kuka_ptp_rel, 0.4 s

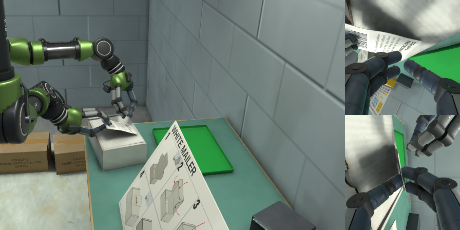R joints -57 -13 91 -34 -66 81, 428 -22 944, 94 -19 -28, 26 -11 96, 0, tips 0 -6 144, 12 6 146, -12 9 144. L joints -11 8 79 25 -57 -149, 521 -8 952, -21 -67 -71, 92 10 -37, 3, tips 0 11 145, 12 -10 147, -12 -10 147. Torso joints 814. Base. Camera -118 -1009 1585, 57 68 -47, 78 -62 6

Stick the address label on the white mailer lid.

R: PTP_REL {A1 7.07, A2 1.14, A3 4.18, A4 15.73, A5 -7.16, A6 -13.75}
L: PTP_REL {A1 -2.80, A2 -0.08, A3 -3.15, A4 -0.63, A5 4.09, A6 1.49}
L: GRIP(3.7)
